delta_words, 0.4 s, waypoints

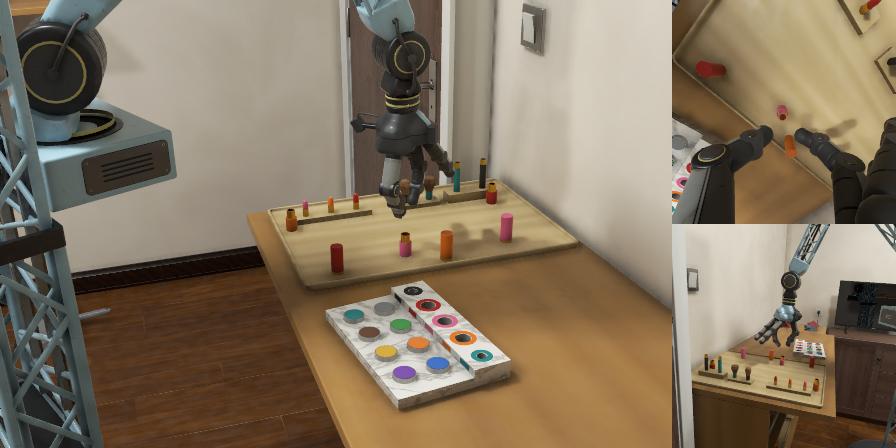R 108 569 1379, 3 100 5, 53 -6 85, 28, tips 0 -27 176, 30 125 157, 0 25 179, -30 125 157. Camera 690, -2 41 91, 100 4 0

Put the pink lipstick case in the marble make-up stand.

R left 3 down 52 away 4 cw 1t500500500i500501500m500500500r500501499
